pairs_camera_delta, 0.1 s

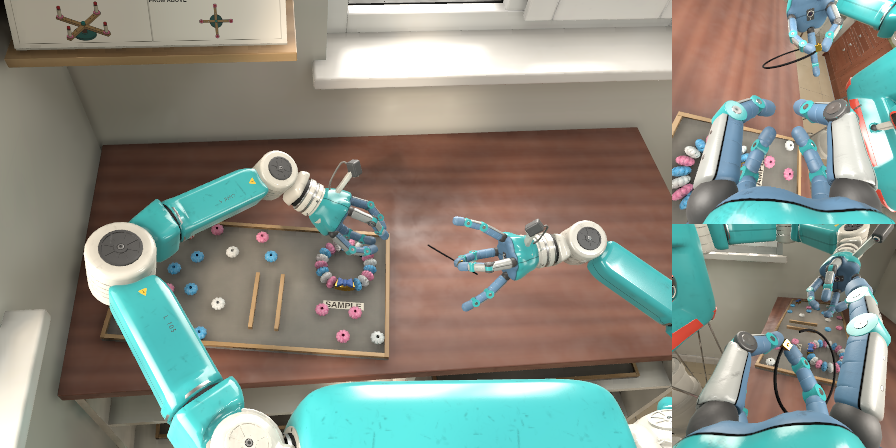R 217 70 1043, -98 17 -9, -12 -21 97, 6, tips 0 -10 123, 77 0 121, 0 9 122, -77 0 121. L 71 23 1076, 83 49 28, 43 -23 -87, 30, tips 0 22 123, 21 0 122, 0 -21 122, -21 0 122. Base. Camera 1080, 4 -57 -82

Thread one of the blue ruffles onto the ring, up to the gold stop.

R: position x=-58 y=+0 z=-6 rotation rx=-9.3 ry=-7.9 rz=+2.6 grip=-6 thumb thumb_x=+0 thumb_y=+8 thumb_z=-4 index index_x=-1 index_y=+0 index_z=+0 middle middle_x=+0 middle_y=-12 middle_z=-7 ring ring_x=+1 ring_y=+0 ring_z=+0 | L: position x=-63 y=+20 z=-1 rotation rx=+3.8 ry=-4.9 rz=+7.2 grip=+3 thumb thumb_x=+0 thumb_y=+1 thumb_z=+1 index index_x=+2 index_y=+0 index_z=+1 middle middle_x=+0 middle_y=-2 middle_z=+1 ring ring_x=-2 ring_y=+0 ring_z=+1 | base forward=+0 left=+0 turn_left=+0.0
